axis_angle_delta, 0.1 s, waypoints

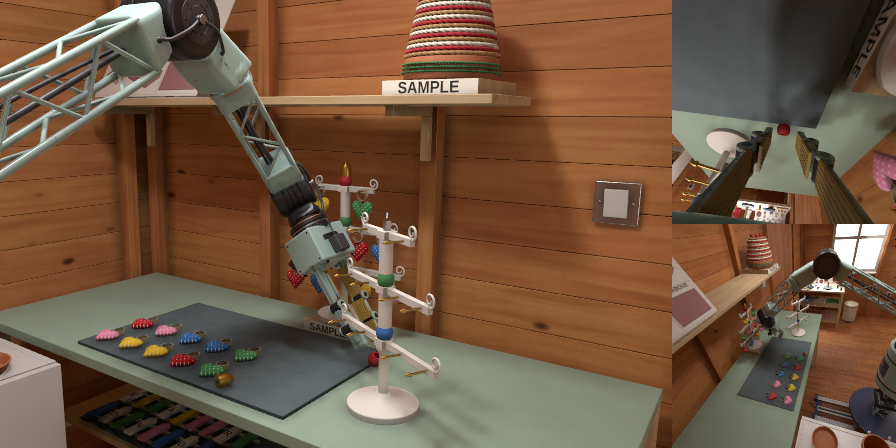R 948 -81 68, 0 -57 -82, 100 0 0, 47. Base. Camera -80 -737 510, 80 57 -17, 58 -81 1

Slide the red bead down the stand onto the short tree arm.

position: -0.1 -1.0 -1.2
